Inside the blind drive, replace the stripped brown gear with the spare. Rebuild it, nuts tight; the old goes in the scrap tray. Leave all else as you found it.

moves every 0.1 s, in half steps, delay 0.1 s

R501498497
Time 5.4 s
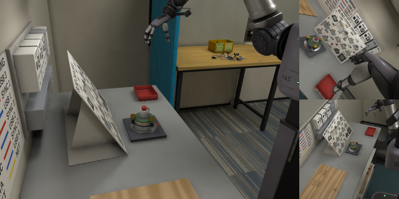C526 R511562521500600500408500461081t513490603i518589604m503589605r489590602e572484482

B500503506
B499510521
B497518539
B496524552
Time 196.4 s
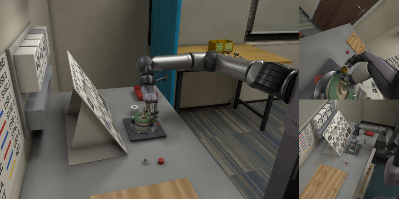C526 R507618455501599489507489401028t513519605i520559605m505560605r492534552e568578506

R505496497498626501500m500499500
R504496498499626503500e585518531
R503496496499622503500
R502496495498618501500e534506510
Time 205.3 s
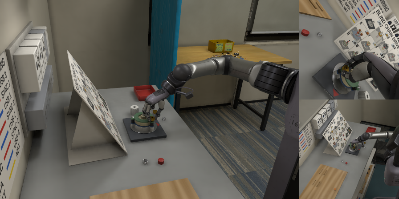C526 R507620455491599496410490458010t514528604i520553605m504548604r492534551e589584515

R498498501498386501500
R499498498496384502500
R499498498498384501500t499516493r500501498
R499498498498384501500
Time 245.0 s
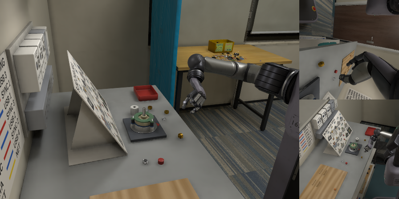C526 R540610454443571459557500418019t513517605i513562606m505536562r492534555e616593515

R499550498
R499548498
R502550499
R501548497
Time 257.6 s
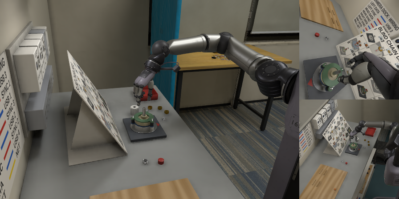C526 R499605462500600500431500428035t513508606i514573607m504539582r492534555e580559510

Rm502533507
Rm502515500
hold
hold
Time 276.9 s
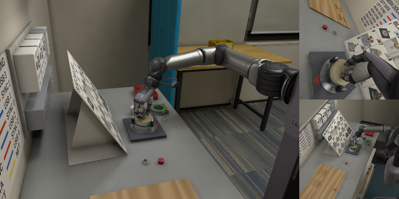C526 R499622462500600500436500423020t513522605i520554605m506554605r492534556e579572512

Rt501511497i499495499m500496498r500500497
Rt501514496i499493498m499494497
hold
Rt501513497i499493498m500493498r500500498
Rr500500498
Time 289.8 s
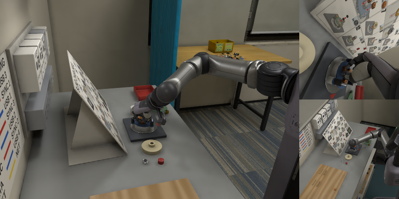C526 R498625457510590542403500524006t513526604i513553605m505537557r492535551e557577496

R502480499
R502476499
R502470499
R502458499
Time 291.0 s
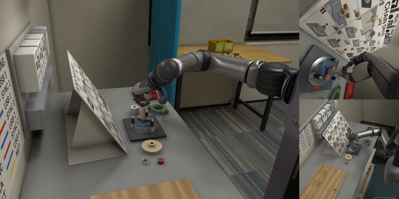C526 R498606457511590542403500524006t513526604i513553605m505537557r492535551e557574496

hold
hold
R502498517
R502498539
R503498572
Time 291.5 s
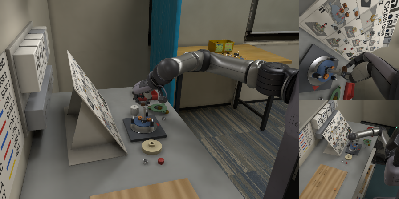C526 R498606458511590542403500524006t513526604i513553605m505537557r492535551e557574496

R503498595500502500500
R502498615
R502498627
R503498633501502502500
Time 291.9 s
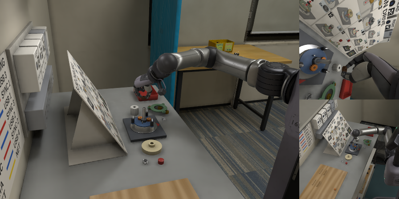C526 R498606475511590542403500525006t513526604i513553605m505537557r492535551e566573504

R504498635501504502500e579474541
R504498635e574472534
R502498636e565470526
R504498635503502501500e557482520
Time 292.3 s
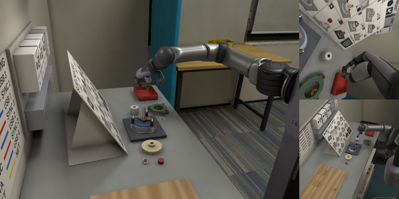C526 R498606499511590542404500527006t513526604i513553605m505537557r492535551e580570512

R504498635e546490515
R504498635503504501500
R503500633t500506499i501495499m500500499
R502514623i501494499m500500498r500500499
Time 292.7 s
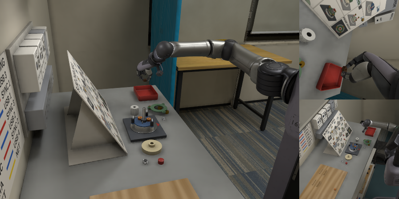C526 R499606522512590543404499528006t512526604i513553605m505537557r492535551e588567515

R502532606500502500500t500507498i501493498r500501498
R500554576t501508498i501492498m500500498
R501568547501502502500m500500498r500501498
R500566522
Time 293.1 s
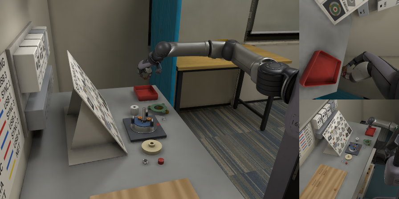C526 R499612540513590542404500530005t512527604i513552605m505537555r492536549e591568516

R501554506t501505499i501495499m500501499
R500532500t501503499i501497499m500500501r500499501
R501514497i500497499m500500502r500499502
hold
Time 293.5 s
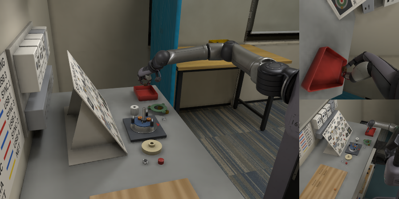C526 R499621542512590543405499530006t512527604i513553605m506537554r492535548e590569515

R501500497m500500502
hold
R499502498
R501512502
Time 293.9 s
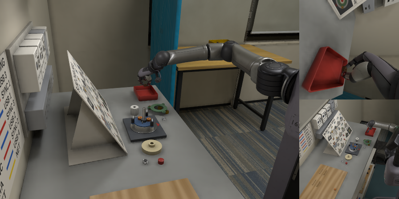C526 R499621542512590543405499530006t513527604i513553605m506537556r492535550e590569515

R504528507
R504542507502502499500
R503548505
R501542502
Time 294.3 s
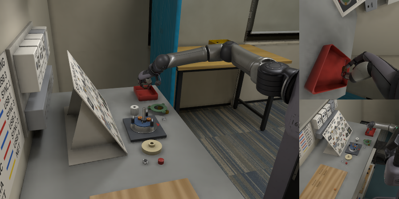C526 R499627543513589543405499530006t513527604i513553605m506537557r492535550e590569515

R500532500500500500500
R502524499
R501518497
R501512497
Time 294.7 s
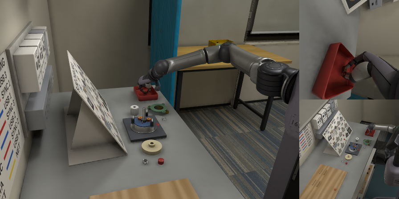C526 R499633544513589543405499531006t513527604i513553605m506537557r492535550e588570515

hold
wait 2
Rt500502499r500500501
R501498497500498500500t500501500i500499500
Rt500499500i500501500r500500499
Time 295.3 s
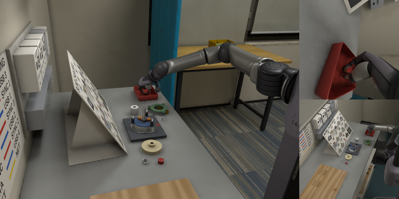C526 R499634544513589543405499531006t512526604i513553605m506537557r492535550e587571515

R501498497500500500500t500498500i500502500r500500499
Rt500497500i500504500
R499496498500500500500t500496500i500505500
R500488500t500496500m500500502r500499503
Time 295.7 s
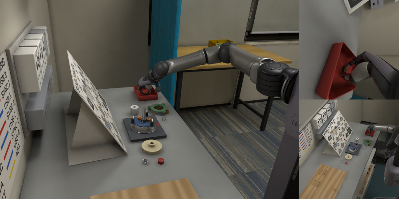C526 R499634543513589543405499530010t512524604i513556605m506537557r492535549e588570515

R500474500500500500500t500496500m500499503r500499504
R502456499m500500504r500499504
R501438497m500499503r500500503
R500416496500494500500m500500502r500500502
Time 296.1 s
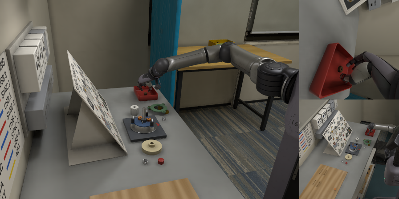C526 R499629544513589543405499530015t512520604i513559605m506536560r492534553e589570515

R500402491500486500500m500500502
R502398472500472500500r500500501
R501406445502462499500
R499432409502450499500
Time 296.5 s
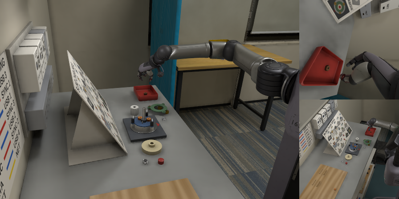C526 R499613541508590544402499520016t512520604i513559605m506536562r492534555e593568516

R497460378500444500500
R496484359500440500500
R496494352500438500500
R498500351500438500500
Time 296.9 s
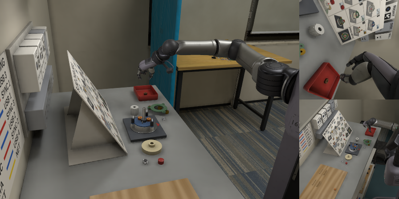C526 R498606521493589545401499487016t512520604i513559605m506536562r492534555e597567517

R497500349500438500500
R497500349499440498500
R496500350499440498500
R498500351499440498500
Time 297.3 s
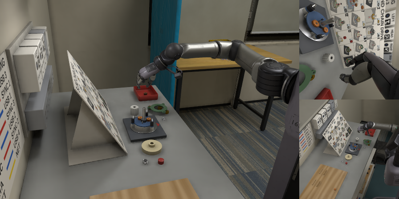C526 R497606495478589540412500452016t512520604i513559605m506536562r492534555e596568517

R504500352500438500500
R508500352500438500500
R511500353500438500500
R515498353500440500500
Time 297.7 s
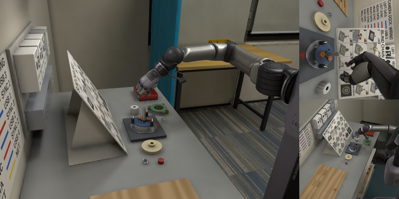C526 R497606470465589530435500424016t512520604i513559605m506536562r492534555e589570515

R520498353498440501500
R525498355500440500500
R530500355499440498500
R533500358499440498500
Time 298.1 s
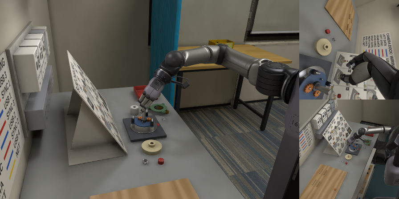C526 R500606444457589516466500406016t512520604i513559605m506536562r492534555e579572512

R538500358500440500500
R541498360500440500500
R546498360500440500500
R549498363499442498500
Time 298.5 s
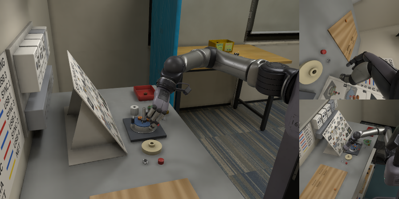C526 R506606419455589500502501400016t512520604i513559605m506536562r492534555e566573504

R552500364499442498500
R556500364500442500500
R559500365500442500500
R562498365500444500500
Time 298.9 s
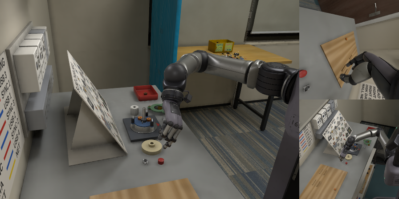C526 R515606395458590484536501407016t512520604i513559605m506536562r492534555e553574492

R563498367500444500500
R563498367500444500500
R563498367500444500500
R563498367500444500500
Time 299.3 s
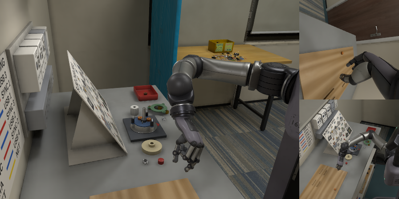C526 R526606371466590472565501424016t512520604i513559605m506536562r492534555e543574473

R562502370499442498500
R556518380500442500500
R549538397500444500500e504560366
R534562426500452500500e512572395
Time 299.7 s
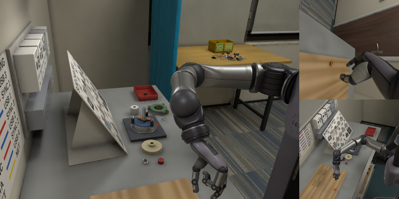C526 R536608349478590462587501451016t512520604i513559605m506536562r492534555e538574449

R521580458499460498500e515570427
R509576482500472500500e512542462
R504562496498480501500e508530480
R504538498
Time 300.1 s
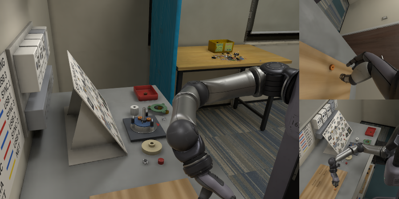C526 R539621341488590458596500473016t512520604i513559605m506536562r492534555e540585435

hold
R502504499500498500500
hold
hold
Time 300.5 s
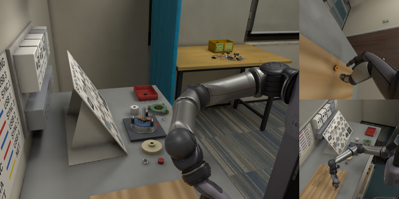C526 R540624341490590457597500476016t512520604i513559605m506536562r492534555e540587434

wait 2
R503498501
R504506498
R505520497
R504532496
R504536496
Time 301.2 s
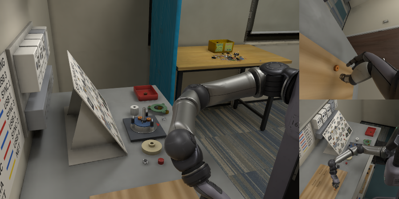C526 R540625341490590457597500476016t512520604i513559605m506536562r492534555e541588433

R504532498
R504528498
R502520499
hold
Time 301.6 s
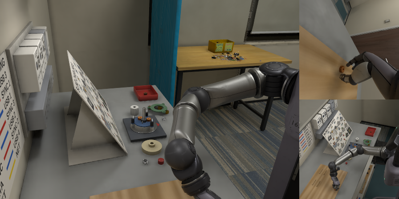C526 R540631341490590457597500476016t512520604i513559605m506536562r492534555e541590433

hold
R503500501
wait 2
Rt501504500i500495500
hold
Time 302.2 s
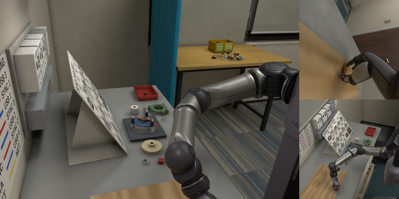C526 R540633341490590457597500476016t512520604i513559605m506536562r492534555e541591433

Rt500504500i500494500
Rt500503501i500494500
Rt500503501i501494500
Rt500504500i501494500
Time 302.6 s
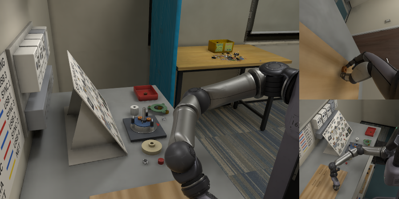C526 R540633341490590457597500476009t513524604i513554606m506536562r492534555e541591433

Rt500502499i500498499
Rt501506498i501494498m500500499
Rt501510497i502490496m500500497r500500497
Rt500507498i501493498
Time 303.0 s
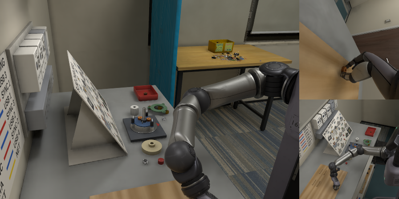C526 R540633341490590457597500476006t513525605i513551606m506536562r492534555e541591433

Rt500504499i500495499m500500497
Rm500500497r500500498
Rt501505499
hold
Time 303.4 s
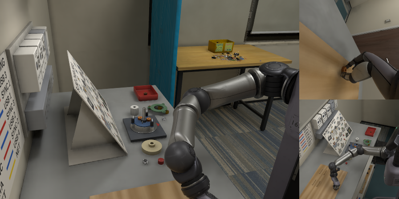C526 R540633341490590457597500476006t512525604i513551606m506537559r492534552e541591433

hold
R502492499
R502486499
R502478499
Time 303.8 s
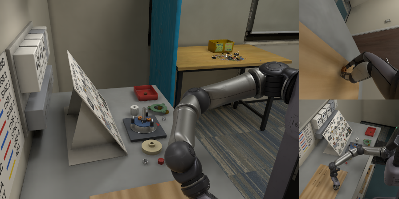C526 R540633341490590457597500476006t513525604i513551606m506537557r492534551e541591433

R502474499
R502468499e498492496
R502464499
R502472499
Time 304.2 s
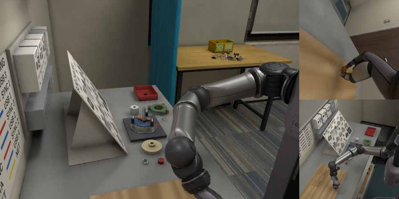C526 R540629341490590457597500476006t513525604i513551606m506537557r492534551e541589433

hold
hold
hold
hold
R504476500501508502500
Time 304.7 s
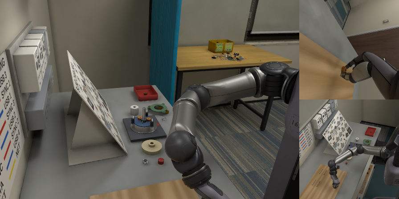C526 R540625341490590457597500476006t513525604i513551606m506537557r492534551e541588433

R503452501501516502500
R500424509500526500500
R497410520500536500500e488464542
R487416540500552500500
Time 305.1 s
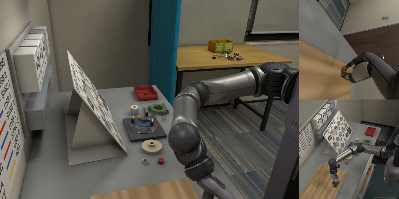C526 R540619341486590459595501469006t513525604i513551606m506537557r492534551e540584435

R475436562500568500500
R461462591500582500500
R452482614499588498500e510472639
R447492626499592498500t501506499i501494498r500501499e523480643
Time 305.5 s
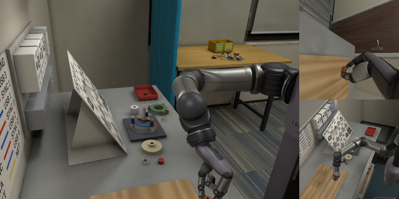C526 R535607351472590467577501436006t513525604i513551606m506537557r492534551e538578450

R446498628499594498500t501507498i501493497m500500499e530486630
R446500628500594500500t501508498i501492497m500500498r500501498e538488615
R446498628500594500500t501509498e543488602
R447498630500594500500t501510498i501492498m500500498r500500498e543494590
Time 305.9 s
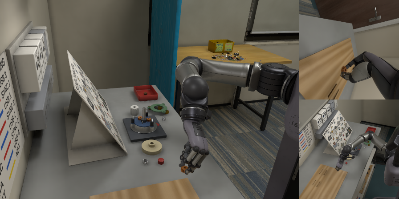C526 R525606374458590486532500405006t513525604i513550605m506537557r492535550e543575474

R447498630500596500500m500500498r500501498
R450498626500596500500
R452500626500598500500
R454498622500600500500t501508498i502490497m500501499r500500499
